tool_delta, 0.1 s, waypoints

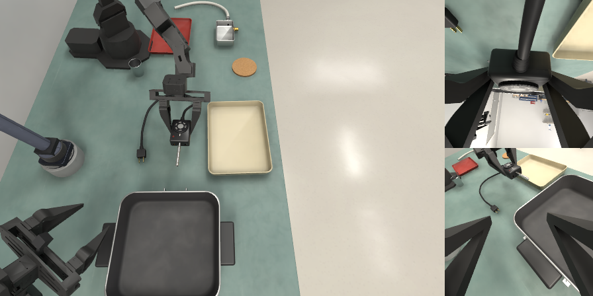R -241 474 92, 46 53 72, 80 12 -59, 66. L -103 559 345, -3 69 -72, 100 3 -2, 49. Camera 664, 1 89 46, 100 -1 0

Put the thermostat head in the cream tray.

R500500500500500501500 L499530495506500507496
